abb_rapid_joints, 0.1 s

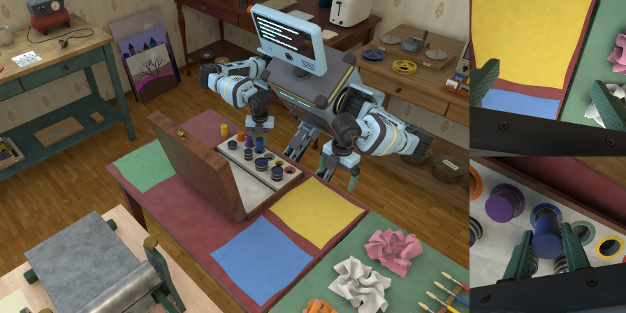R joints 139 12 -86 105 103 -93 55, 425 15 86, 0 0 -100, -62 78 0, 31. L joints 153 66 -88 95 104 -115 30, 481 419 202, 1 0 -100, 5 100 0, 110. Torso joints 260. Base. Camera 1316 864 1126, -49 -56 -67, -72 69 -4
T_ROB_R: MoveAbsJ [138.6,12.2,-86.1,104.6,103.4,-93.1,54.8], vmax, fine, tool0;
T_ROB_R: g_MoveTo 31.5;
T_ROB_L: MoveAbsJ [153.2,65.9,-88.1,95.0,104.5,-115.0,29.6], vmax, fine, tool0;
T_ROB_L: g_MoveTo 110.0;
Set_torso [260.0];
Set_base [0.0,0.0,0.0];

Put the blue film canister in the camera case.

T_ROB_R: MoveAbsJ [137.6,12.4,-86.7,105.1,102.3,-92.4,55.0], vmax, fine, tool0;
T_ROB_R: g_MoveTo 26.6;
Set_base [0.0,0.1,0.0];
